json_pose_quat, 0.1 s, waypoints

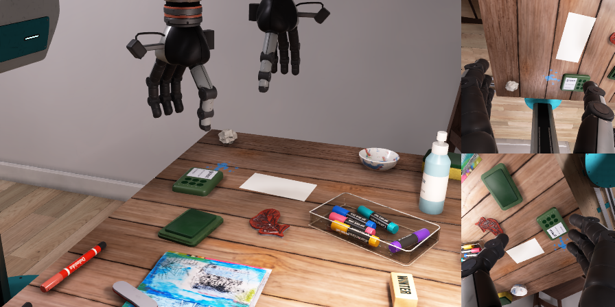R 564 -105 912, 0 0 -100, -87 50 0, 85, tips 0 -53 145, 23 50 147, 0 50 147, -23 50 147. L 658 110 936, 0 0 -100, 0 -100 0, 126, tips 0 76 145, 23 -74 147, 0 -74 147, -23 -74 147. Camera 933 -915 1193, -31 88 -37, 94 34 1
{"right": {"position": [0.564, -0.105, 0.912], "rotation": [0.001, 0.501, -0.866, 0.001], "gripper": 0.085, "thumb": [0.000, -0.053, 0.145], "index": [0.023, 0.050, 0.147], "middle": [0.000, 0.050, 0.147], "ring": [-0.023, 0.050, 0.147]}, "left": {"position": [0.658, 0.110, 0.936], "rotation": [0.000, -1.000, 0.000, 0.000], "gripper": 0.126, "thumb": [0.000, 0.076, 0.145], "index": [0.023, -0.074, 0.147], "middle": [0.000, -0.074, 0.147], "ring": [-0.023, -0.074, 0.147]}}

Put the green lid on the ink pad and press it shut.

{"right": {"position": [0.559, -0.054, 0.849], "rotation": [0.000, 0.621, -0.784, -0.001], "gripper": 0.086, "index": [0.023, 0.051, 0.147], "middle": [0.000, 0.051, 0.147], "ring": [-0.023, 0.051, 0.147]}, "left": {"position": [0.658, 0.109, 0.936]}}
